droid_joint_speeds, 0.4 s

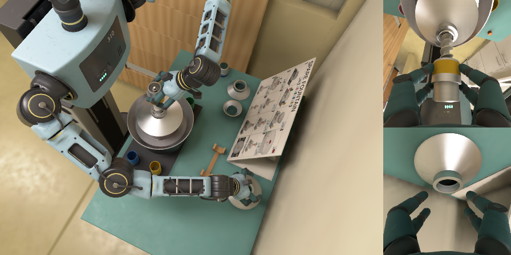R joints 53 15 -58 49 63 -42 -110, 679 -81 74, 49 41 -77, -65 76 0, 69, tips 19 -42 131, 19 43 131, -19 42 131, -19 -42 131. L joints 109 23 -105 104 -32 80 -6, 276 -3 327, -64 -17 -75, 25 -97 0, 41, tips 19 27 130, 19 -30 131, -19 -29 131, -19 27 131. Torso joints 737. Base. Camera 570 -400 1143, -16 38 -91, 91 42 1

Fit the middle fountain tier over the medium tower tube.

[0.00, 0.01, 0.00, 0.01, 0.00, 0.00, 0.01, 0.39, 0.000, 0.000, 0.000, 0.000, 0.000, 0.000, 0.000, 0.000, 0.000, 0.000, 0.000, 0.000, -0.15, -0.05, -0.17, -0.01, -0.14, -0.18, -0.11, 0.77, 0.000, 0.000, 0.000, 0.000, 0.000, 0.000, 0.000, 0.000, 0.000, 0.000, 0.000, 0.000, 0.001, 0.000, 0.000, 0.000]
